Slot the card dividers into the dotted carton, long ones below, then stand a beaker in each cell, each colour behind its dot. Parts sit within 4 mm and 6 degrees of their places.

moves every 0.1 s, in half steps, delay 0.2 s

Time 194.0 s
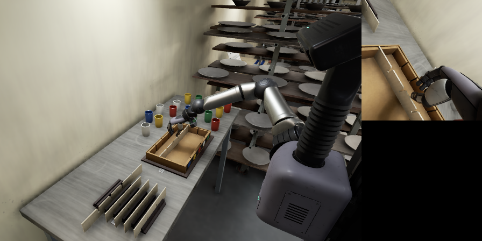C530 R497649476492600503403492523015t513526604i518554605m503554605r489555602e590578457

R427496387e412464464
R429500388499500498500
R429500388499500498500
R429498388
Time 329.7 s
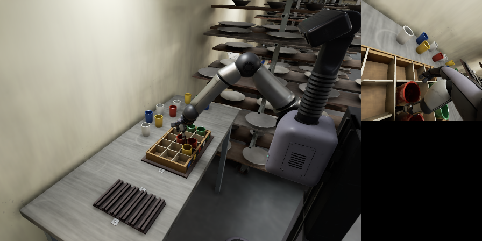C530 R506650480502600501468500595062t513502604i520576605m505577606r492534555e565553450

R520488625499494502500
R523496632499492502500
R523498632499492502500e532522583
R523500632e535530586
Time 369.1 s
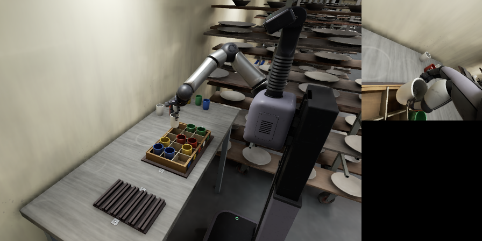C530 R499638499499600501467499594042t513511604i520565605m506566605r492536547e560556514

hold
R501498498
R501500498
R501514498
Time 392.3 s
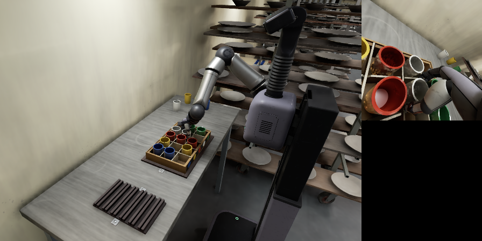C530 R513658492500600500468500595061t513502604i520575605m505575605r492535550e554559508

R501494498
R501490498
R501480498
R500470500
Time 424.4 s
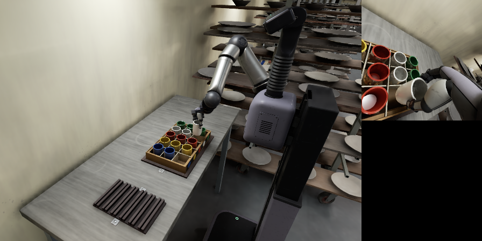C530 R527639485500600500468500595042t513510605i520564605m505565605r492536547e568547510

hold
hold
R501514498501500498500
R502534499501500496500
R502560501
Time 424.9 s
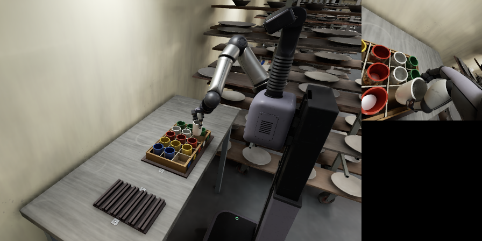C530 R527639486500600500468500595042t514510604i520564605m505565605r492536547e567547510

R500576500e451538483
R501576498e451542483
R501564498e459538485
R501542498t500512499
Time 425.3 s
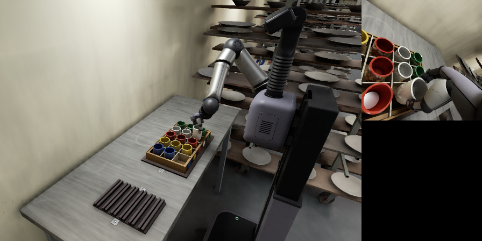C530 R527648486502600501468500595042t514510604i520564605m505564605r492536547e562551507

R501524498
R501510498
hold
hold
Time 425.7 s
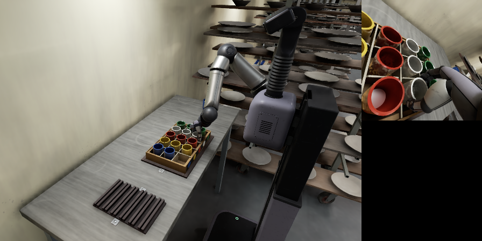C530 R527658486501600500468500595042t514510604i520564605m505564605r492536547e555556505

R502500501t500510499i499495499m500496499
Rt500503500i500498500m500499500
R500498500t500499500i500501500m500501500
Rt500498500i500502500m500502500
Rt500497500i500504500m500503500
Rt500496500i500505500m500504500
Rt500492500i500510500m500510500r500499504
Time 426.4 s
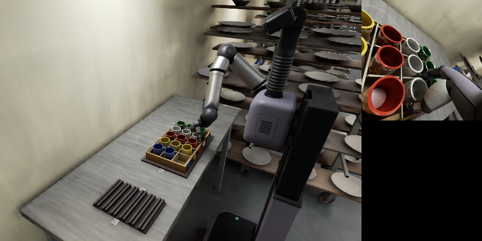C530 R527658486501600500468500595046t513508604i520566605m505566605r492536547e556556505

Rt499495500m500509500r500498505
Ri500506500r500498506
Rr500499505
hold
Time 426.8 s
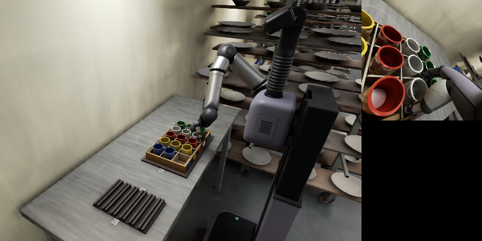C530 R527658486501600500468500595061t513502605i520575605m505575605r492534551e556556505

R501496498
R501492498
R501480498
R502470501
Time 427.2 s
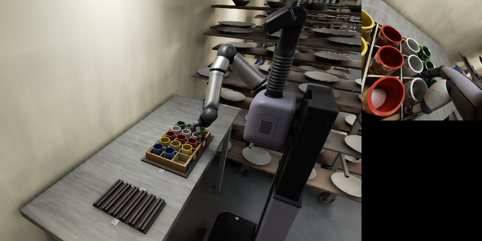C530 R527657486501600500468500595063t513501604i520577605m505577605r492534555e556556505

R502454509
R504446524500498500500e545470533
R507452558500490500500e562472556
R511468592500480500500e577478576
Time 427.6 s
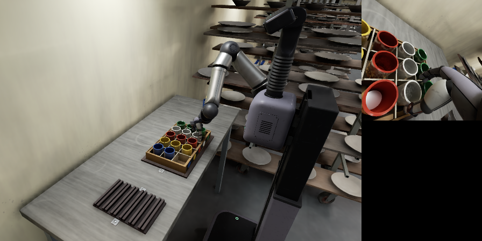C530 R527652487501600501468500595063t513501604i520577605m505577605r492534555e559553506

R514484620500472500500e592488591
R517494631500466500500e605498594
R521498632500462500500e616508591
R521500630500460500500
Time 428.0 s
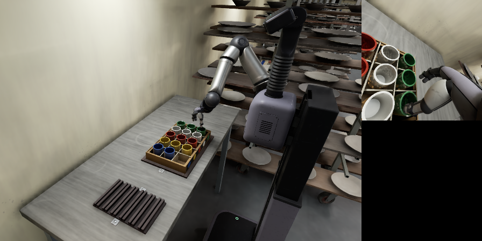C530 R529646504501600500456500590063t513501604i520577605m505577605r492534555e572549519

R523498630500460500500
R526500629502460501500
R529500630502460501500
R532500629502460501500
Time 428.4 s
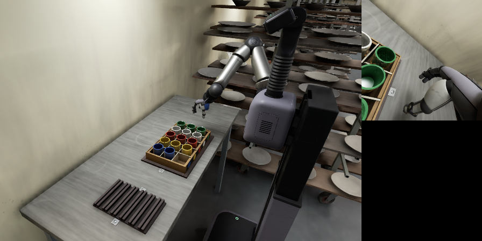C530 R533646531501600500433501574063t513501604i520577605m505577605r492534555e600552537

R532500629500460500500
R534500627500460500500
R535500625500462500500e463452459
R535498623502464501500e393440443
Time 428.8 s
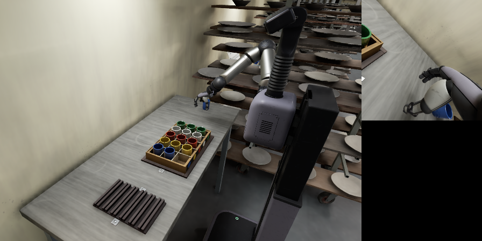C530 R538647554501600499417501555063t513501604i520577605m505577605r492534555e614554539

R533492625503464503500e367464454
R533492623501462502500e395506491
R539498618500462500500e439540527
R544506613498466499500e473558549
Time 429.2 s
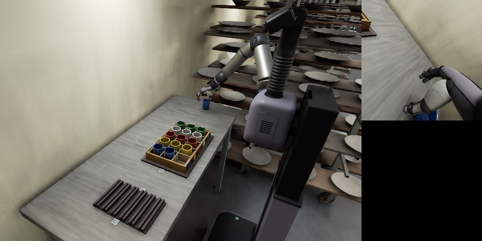C530 R543647575500600500407500538063t513501604i520577605m505577605r492534555e600546532

R537514586500478500500
R523520554
R510516523
hold
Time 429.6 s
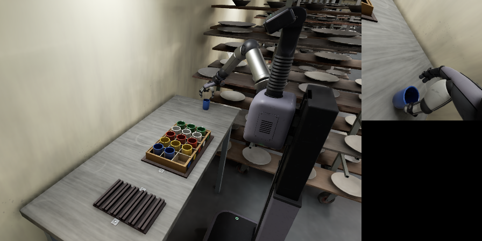C530 R551649595500600500402500520063t513501604i520577605m505577605r492534555e592557539

R500500500500500500500
hold
hold
R499512498t500503500i500498500m500498500
R497528495t500505500i500495500m500495500
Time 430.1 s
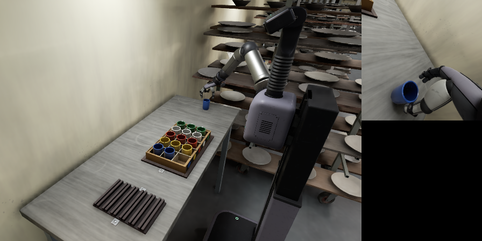C530 R551650596500600500402500520063t513501604i520577605m505577605r492534555e592558540

R497540495t500505500
R497542497t500505500i500495500m500495500
R499532498t500505500i500495500m500495500
R499520498i500495500m500495500
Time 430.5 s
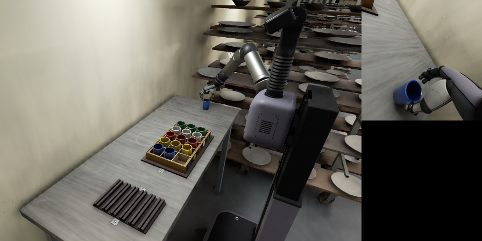C530 R551654596500600500402500520055t513505604i520573605m505573605r492534555e592560542

Rt500504500i500495500m500495500
Rt500504500i500495500m500495500
Rt500499500i500495500m501500500
Rt500502500i500499500m500499500
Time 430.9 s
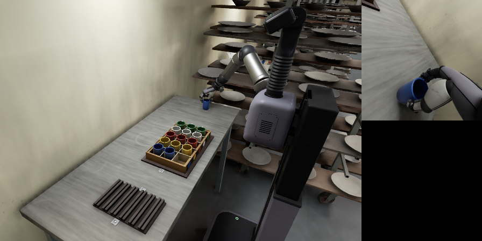C530 R550659596500600500402500520044t513509605i520566605m505567605r492534555e592563544

Rt500507499i500499499m500497499
Rt501512499i499497499m500495499r500500498
Rt501513499i499495500m500494499
Ri499493500m500493499r500500497
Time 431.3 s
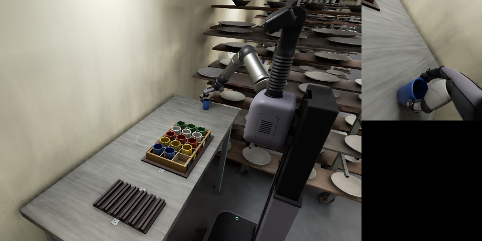C530 R550659596500600500402500520043t513510604i520566605m505566605r492534555e592563544

hold
R501496498r500500498
R501488498t500512499r500500498
R501476498
R501456498r500500498e502476484
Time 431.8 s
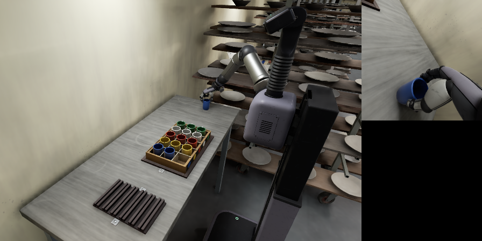C530 R550659596500600500402500520042t513511605i520565606m505565605r492534552e592563544

R499438496e502466478
R498416493r500501498e499454467
R496406484500498500500
R489416458500496500500
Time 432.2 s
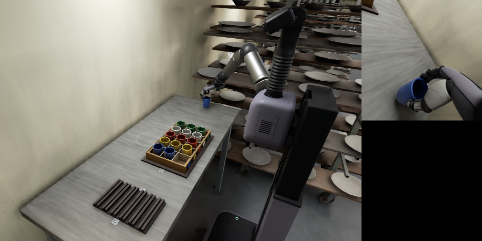C530 R550653596500600500402500520042t512510605i520565606m505565606r492534550e592560541

R478438426500492500500
R470464397500490500500r500501499e505444441
R464482379500488500500e511450443
R462494370500486500500e514456448
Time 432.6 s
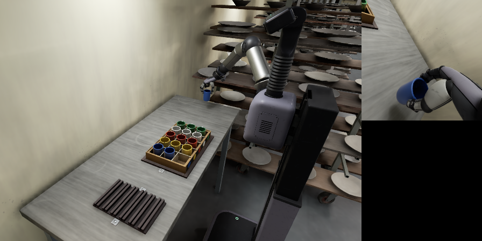C530 R549638589500600500402500517042t512510605i520565606m505565606r492535548e591549532

R461498367500486500500e511462451
R460498369500486500500e512468456
R460498369498486499500e513474458
R460498369498486499500e512478464
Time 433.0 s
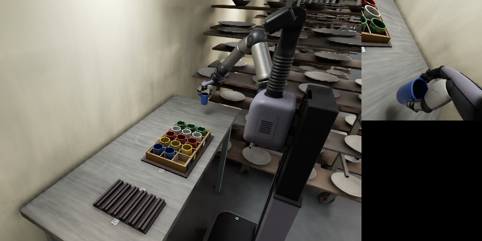C530 R542636567500600500400500510042t512510605i520565606m505565606r492536547e593541522

R460498369500486500500e513482468
R460498369500486500500e512486476
R462498370500486500500e512492487
R462498370498486499500e511498499
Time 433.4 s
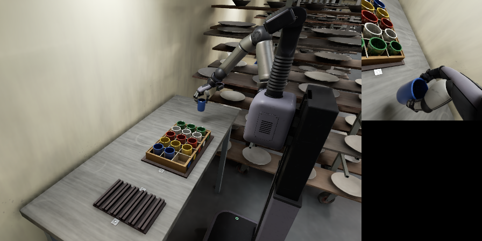C530 R535636544500600500400500501042t512511605i520565606m505565606r492536547e596536515

R460500369498486499500e511508522
R460500369500486500500e511526551
R460498369500486500500e500540568
R462498370500486500500e478540560
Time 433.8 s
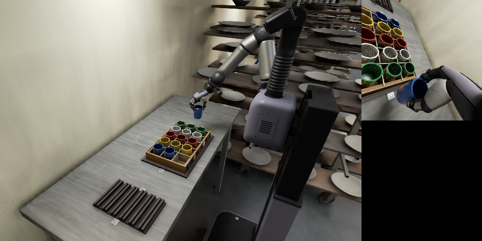C530 R528637517501600500400501491042t512510605i520565606m505565606r492536547e598537517

R460496369499486502500e450530532
R458496369499486502500e430518500
R459496367498486501500e420510474
R461498367498486501500e417504455
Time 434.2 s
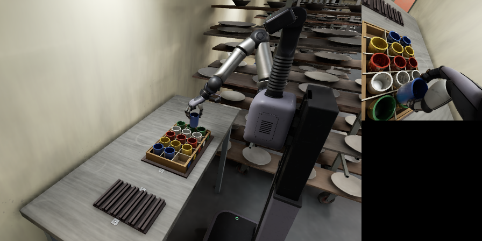C530 R522637497501600501401501484042t512511605i520565606m505565606r492536547e594542524

R460498369498486501500
R460498369498486501500
R460500369500486500500
R464502372500488500500
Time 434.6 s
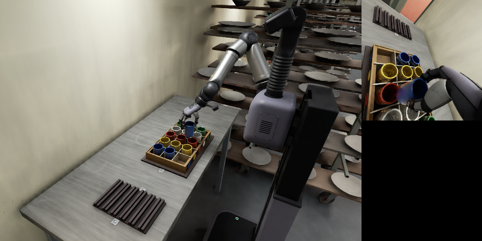C530 R514636471500600500403500475042t512510605i520565606m505565606r492536547e576543513

R467504384500492500500
R474510410
R484514442498498501500
R493512473
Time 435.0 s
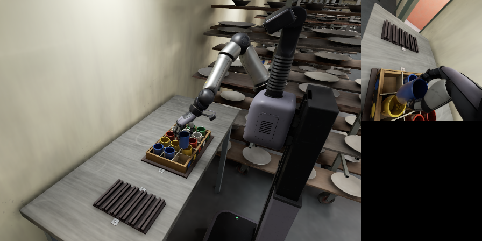C530 R509637451500600501405501469042t512510605i520565606m505565606r492536547e567544502

hold
hold
R501498498
Rt502513499r500501499
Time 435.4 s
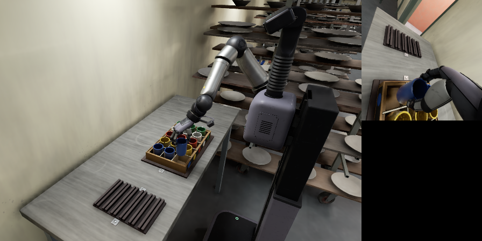C530 R507639443500600500405500468042t512510605i520565606m505565606r492536547e563546497

R501502498
R500514500498500499500
R502532501496500499500
R502558499
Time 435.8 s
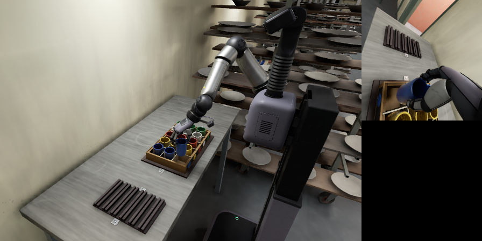C530 R507640443500600499405500468042t513511605i520565606m505565606r492536547e562547497

R502576499t500512498
R502576499
R500562500498500499500
R500542500
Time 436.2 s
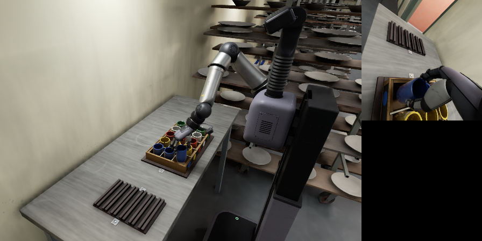C530 R507650443501600498405500468042t513511605i520565606m505565606r492536546e556553499

R502526501
hold
hold
hold
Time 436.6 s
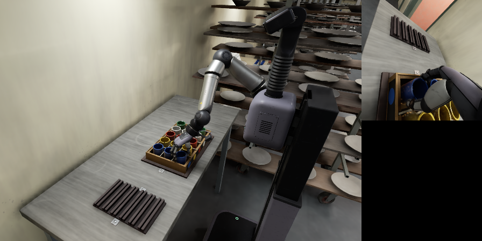C530 R507658443501600497405500468042t513511604i520565606m505565606r492536546e551561501

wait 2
Rt500506499i500497499m500497499
Rt500499500i500499500m500499500
Rt500499500i500502500m500502500
R501498498t500498500i500503500m500503500
Rt500497500i500504500m500504500
Rt500493500i500509500m500508500r500499502
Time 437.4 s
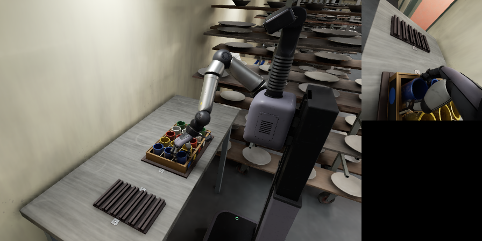C530 R507658443501600497405500468045t513509604i520566606m505566606r492536546e551561501

Rt500486500i500516500m500515500r500499504
Rt500483499i500517499m500520500r500499504
Rr500499505
Ri500507498m500508499r500499504
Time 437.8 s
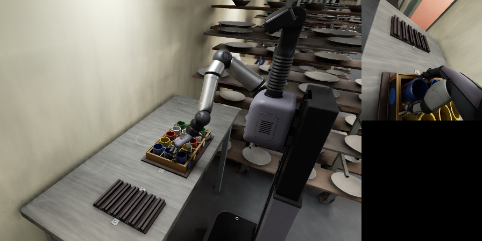C530 R507658443501600497405500468061t513502605i520576606m505575606r492536548e551561501

Rr500499504
Rr500499503
Ri500501500
hold
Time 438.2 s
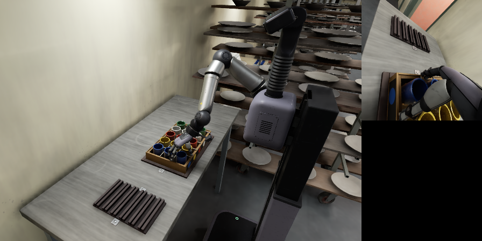C530 R507658443501600497405500468081t513489603i520588604m505590605r492534554e551561501

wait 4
R500498500
R500494500
R500488500
R501478498
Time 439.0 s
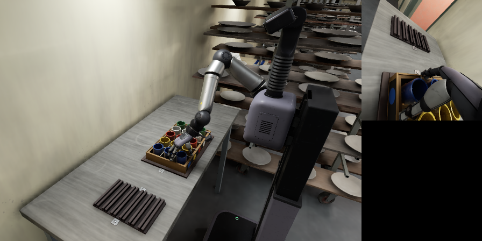C530 R507658443501600497405500468081t513489603i520589604m505590605r492534555e551561501

R501462498
R502442499
R510420494
R522402487
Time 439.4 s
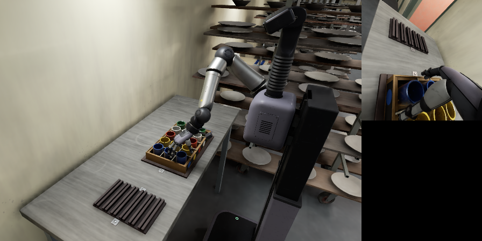C530 R507651443501600497405500468081t513489603i520589604m505590605r492534555e554556500

R545406479e578422471
R571428467
R589458460
R597482455
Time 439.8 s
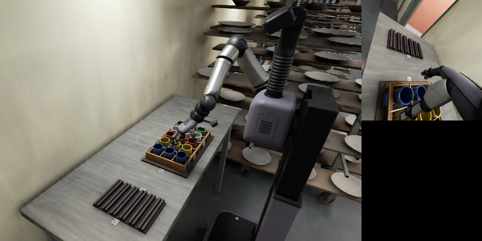C530 R512637441501600497405500468081t513489603i520589604m505590605r492534555e564545498

R585494461
R564500469
R538500481
hold
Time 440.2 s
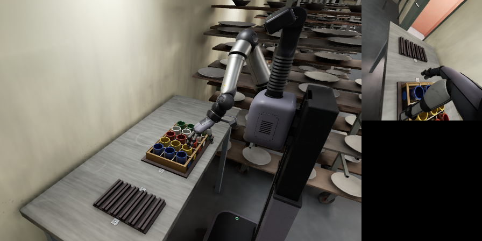C530 R528633434500600497405500468081t513489603i520589604m505590605r492534555e572539494

hold
hold
hold
hold
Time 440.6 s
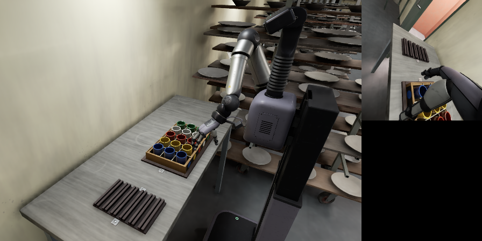C530 R532633432501600497405500468081t513489603i520589604m505590605r492534555e573538492

hold
hold
hold
hold
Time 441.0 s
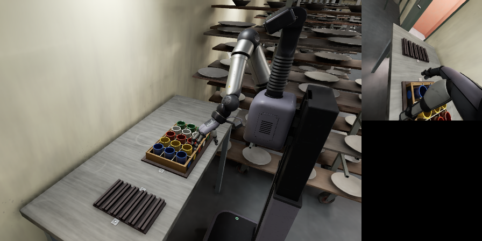C530 R532633432501600497405500468081t513489603i520589604m505590605r492534555e573538492

hold
hold
hold
hold
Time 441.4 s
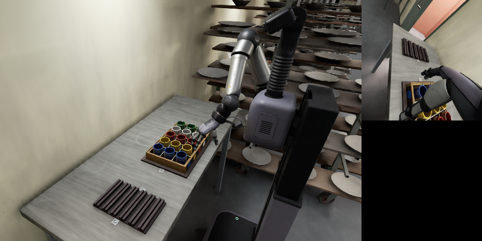C530 R532633432501600497405500468081t513489603i520589604m505590605r492534555e573538492

done
